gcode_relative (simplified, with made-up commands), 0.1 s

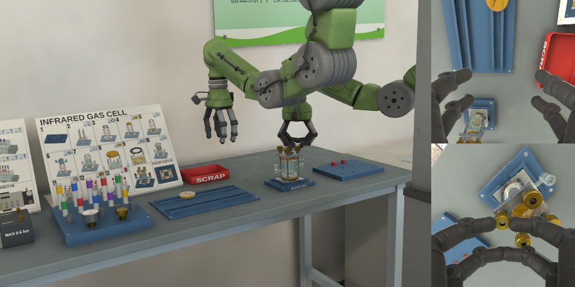R 477 -1 129, 11 -9 -99, 65 76 0, 12, tips 19 -14 132, 18 14 131, -18 5 129, -18 -5 129. L 561 232 180, 0 0 -100, 100 -1 0, 74, tips 19 45 146, 18 -45 147, -18 -45 146, -18 45 146. Base. Camera -702 881 467, 87 -44 -21, -46 -89 -5

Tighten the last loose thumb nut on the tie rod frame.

T1 G91 G1 X0.0 Y0.0 Z0.0 A0.0 B0.0 C0.0 S0.0
T2 G91 G1 X0.0 Y0.0 Z0.0 A0.0 B0.0 C0.0 S74.0
